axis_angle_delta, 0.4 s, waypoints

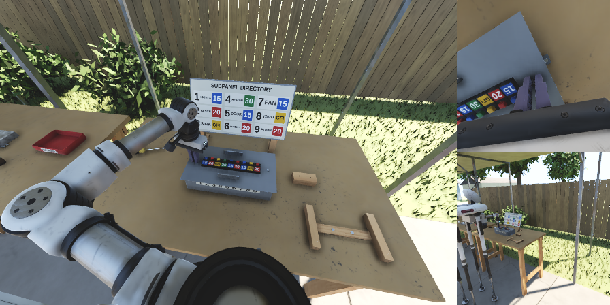R 663 226 89, 0 0 -100, 23 97 0, 8. Base. Head 10 46. Camera 249 14 585, 69 12 -72, 18 -98 0

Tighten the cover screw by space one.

rotation: 0.03 0.02 1.00 0.5; gripper: 2.2
base: 0.0 0.0 0.0
